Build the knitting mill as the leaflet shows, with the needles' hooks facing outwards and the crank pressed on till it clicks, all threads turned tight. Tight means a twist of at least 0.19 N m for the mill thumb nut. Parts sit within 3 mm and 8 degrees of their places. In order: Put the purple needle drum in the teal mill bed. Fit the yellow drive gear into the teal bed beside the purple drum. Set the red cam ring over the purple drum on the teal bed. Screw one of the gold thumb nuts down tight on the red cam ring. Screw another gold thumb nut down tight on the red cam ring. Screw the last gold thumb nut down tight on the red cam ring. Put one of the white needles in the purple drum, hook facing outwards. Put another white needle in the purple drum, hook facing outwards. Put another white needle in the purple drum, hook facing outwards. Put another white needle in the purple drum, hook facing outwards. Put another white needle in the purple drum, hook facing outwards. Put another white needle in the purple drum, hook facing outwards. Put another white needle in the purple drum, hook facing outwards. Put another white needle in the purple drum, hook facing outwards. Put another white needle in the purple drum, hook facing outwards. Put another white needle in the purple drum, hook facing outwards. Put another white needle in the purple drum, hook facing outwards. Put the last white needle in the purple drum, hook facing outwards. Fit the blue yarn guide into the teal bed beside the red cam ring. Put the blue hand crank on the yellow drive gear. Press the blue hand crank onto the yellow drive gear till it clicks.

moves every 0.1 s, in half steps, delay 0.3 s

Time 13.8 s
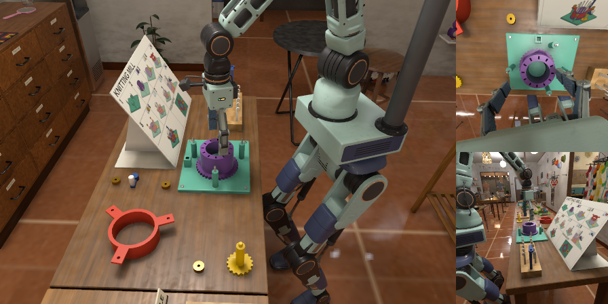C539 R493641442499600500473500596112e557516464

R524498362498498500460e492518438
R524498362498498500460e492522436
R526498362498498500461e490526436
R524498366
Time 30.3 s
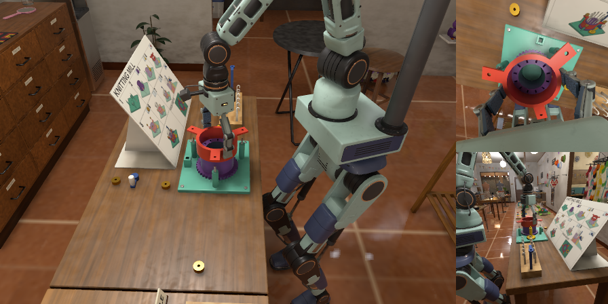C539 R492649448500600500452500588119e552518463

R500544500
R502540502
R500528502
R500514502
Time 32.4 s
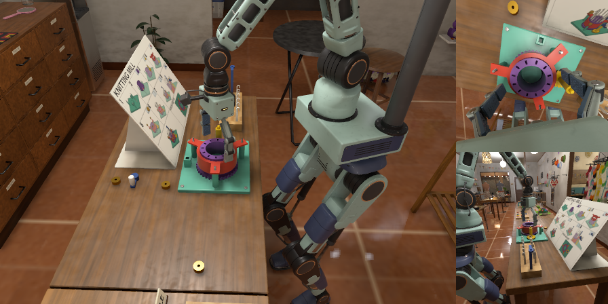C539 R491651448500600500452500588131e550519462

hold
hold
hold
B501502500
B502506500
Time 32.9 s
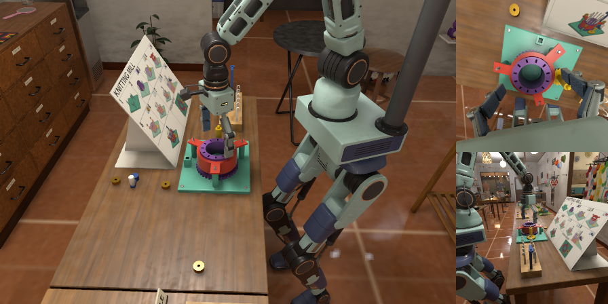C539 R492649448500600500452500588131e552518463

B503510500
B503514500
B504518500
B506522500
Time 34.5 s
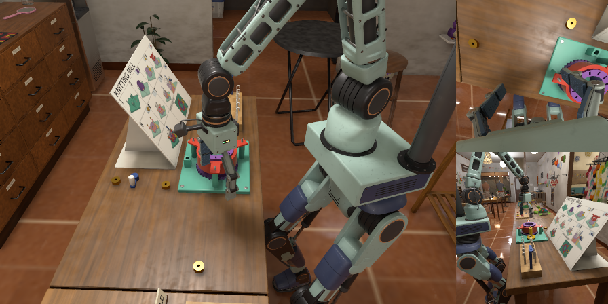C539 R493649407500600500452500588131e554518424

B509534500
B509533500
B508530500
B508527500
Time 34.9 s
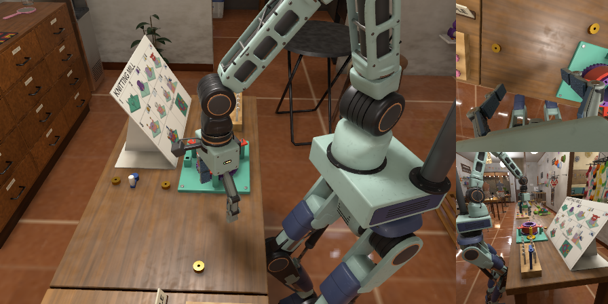C539 R494649390500600500452500588131e554518407

B507524500
B506522500
B505518500
B504514500
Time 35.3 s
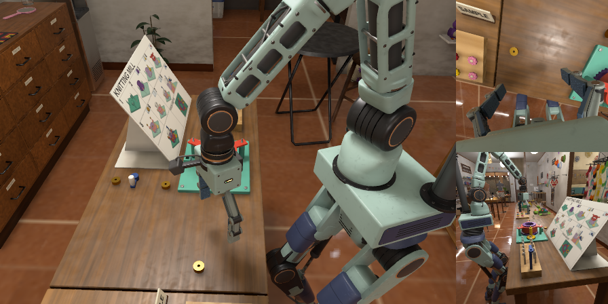C539 R494649377500600500452500588131e555518393

B502510500
B501506500
hold
hold
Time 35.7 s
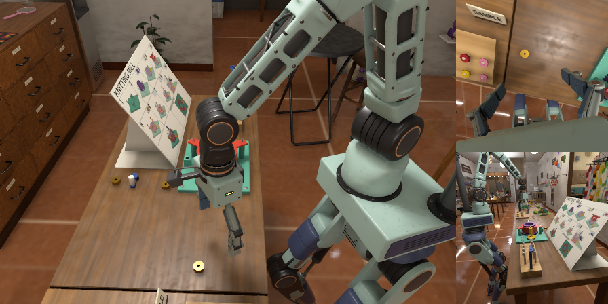C539 R494649369500600500452500588131e555518385

hold
hold
hold
R493496510500500500460
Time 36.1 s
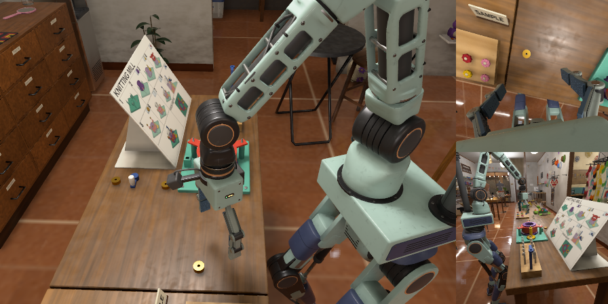C539 R495649368500600500452500588131e555518383

R483492525500502500460
R467486548500506500460
R454480569500506500460
R441474592500508500460
R432470604500510500460
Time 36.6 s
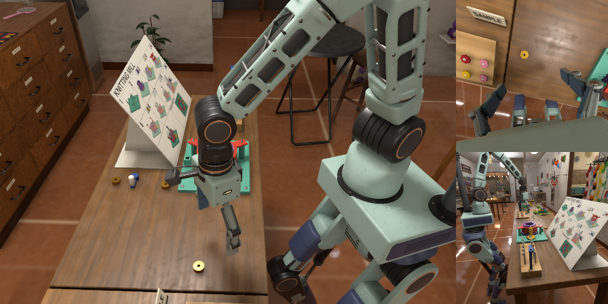C539 R493648371500600500453500588125e555518384

R425466613500510500460
R426468611502510500500
R428468608502510500500
R430468606502510500500
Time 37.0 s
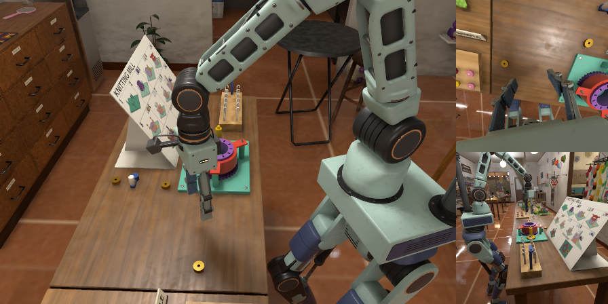C539 R481642389500600499458501591070e550519388

R436474598500508502500
R445486581500508502500
R456512565502506502500
R467542550502504502500
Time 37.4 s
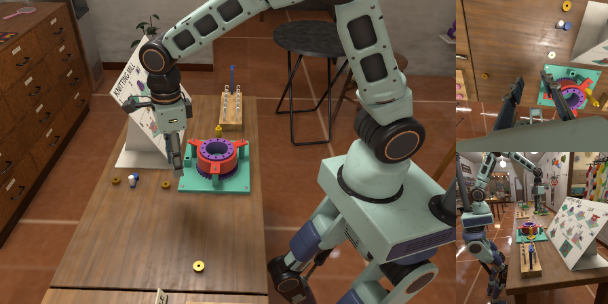C539 R465635413501600500465501594045e538524394

R482574527
R493594510e458534500
R500602500
R502592498
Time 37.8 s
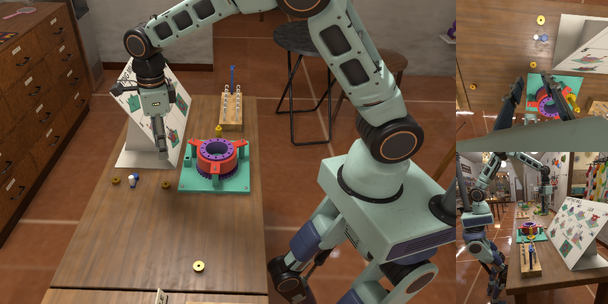C539 R455637427501600499469501595045e528531399

R502566500
R500542500
R500518500
R502506500
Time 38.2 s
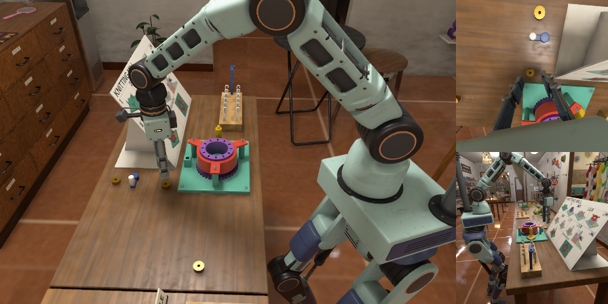C539 R454657429500600500469501595045e519538400

hold
hold
hold
R500504496500502500495
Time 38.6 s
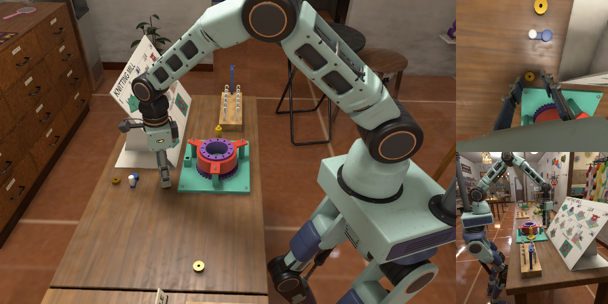C539 R454663429500600500469500595045e517541400

R502512492
R502520492
R502524494
R502524496
R500520498
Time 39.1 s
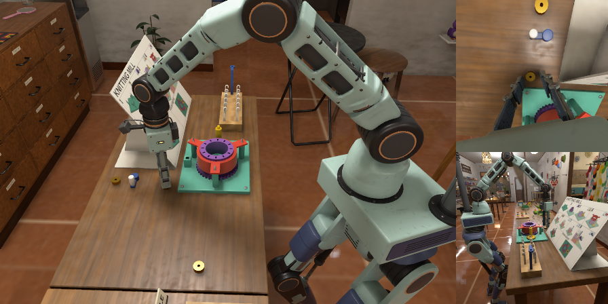C539 R454664428500600500470500595040e517541400

R500510500
hold
hold
R500500500500500500460
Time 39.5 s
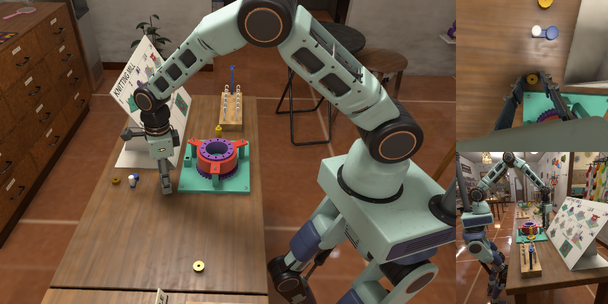C539 R454669427500600500470500595040e515543400

hold
hold
hold
hold
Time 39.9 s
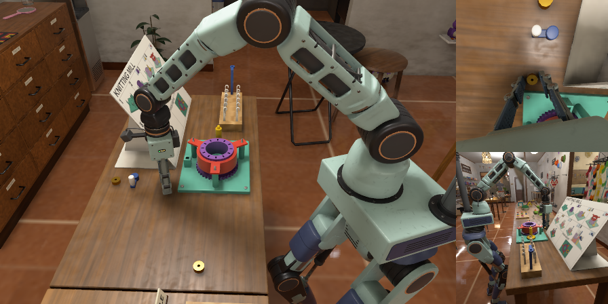C539 R454669427500600500470500595033e515543400

hold
hold
hold
R500488500
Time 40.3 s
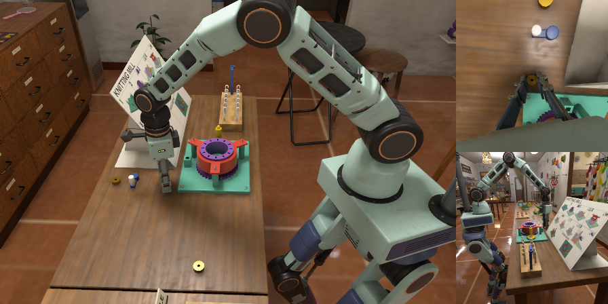C539 R454670427500600500470500595024e515543400

R500474502500496500500
R504460506500486500500
R509452513500474498500
R513458521500456498500
R516466531500436500500
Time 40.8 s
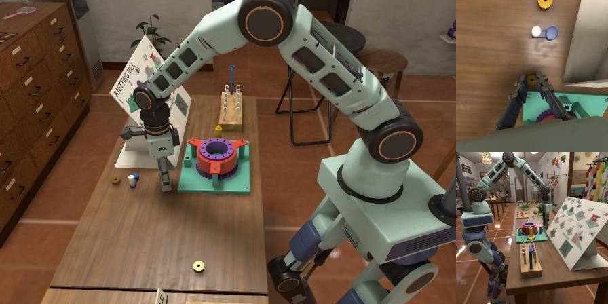C539 R454667427500600500469500595023e516542400

R522466541500418500500
R527462546500406500500
R529458550500398500500
R529460550500398500500e536478538
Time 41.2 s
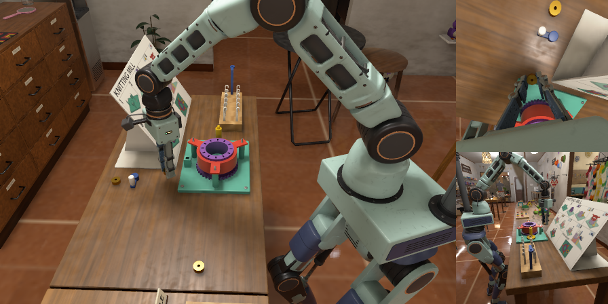C539 R457658432500600500440500580023e521537404

R529460550500396500500e536482534
R529460548500396500500
R527460548500398500500
R525464547500406500500
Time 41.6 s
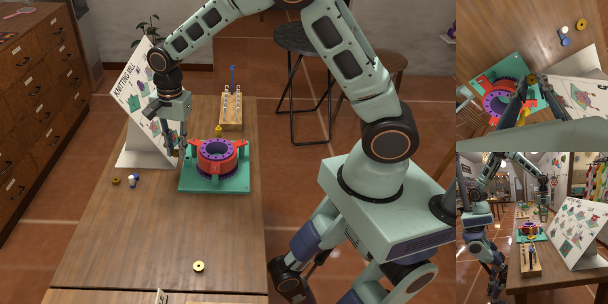C539 R463649442500600500402500519023e530531414

R522472539500420500500
R518482531500434500500
R516508525500446500500
R511534519500460500500e502510534
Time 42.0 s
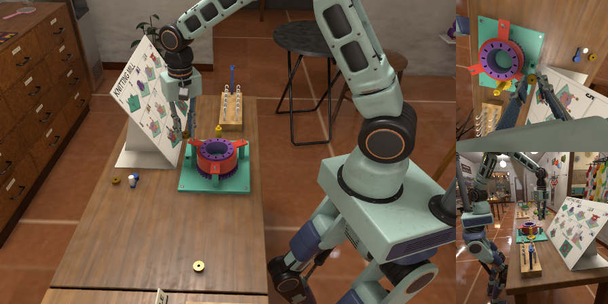C539 R469641453500600500415500447023e538528421

R507538512500476500500e498512532
R502528504500490500500e497510522
R500516498
hold
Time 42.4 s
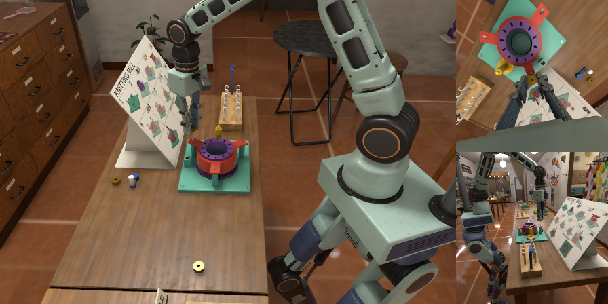C539 R472642458500600500444500417023e540528427

hold
hold
hold
R500504500
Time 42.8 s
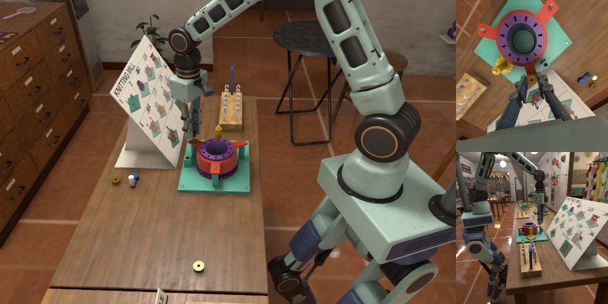C539 R472646459500600500447500415023e540530430

R500508500e501504510
R500510498e503506514
R500510500e503504512
hold
hold
